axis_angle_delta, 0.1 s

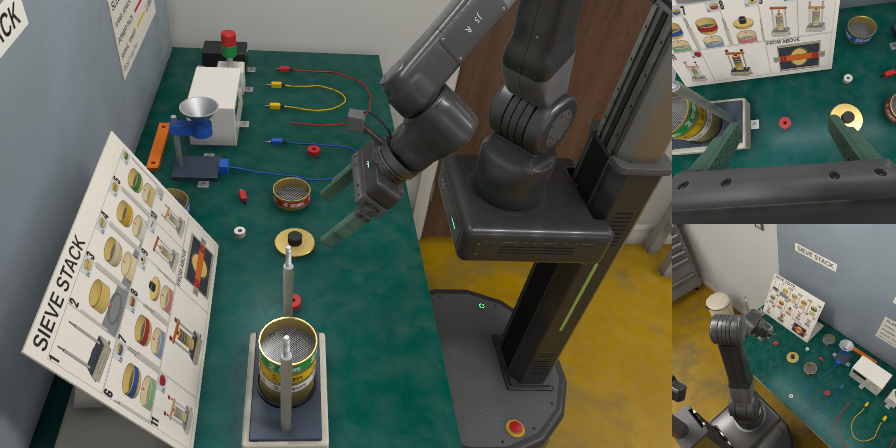R 437 248 1015, 64 1 -77, 0 -100 -1, 97. Base. Camera 485 902 1602, -7 -73 -68, -100 3 6

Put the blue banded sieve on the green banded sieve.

position: 3.0 -4.9 0.1; rotation: -0.08 -0.14 -0.99 4.6
base: 0.0 0.0 0.0
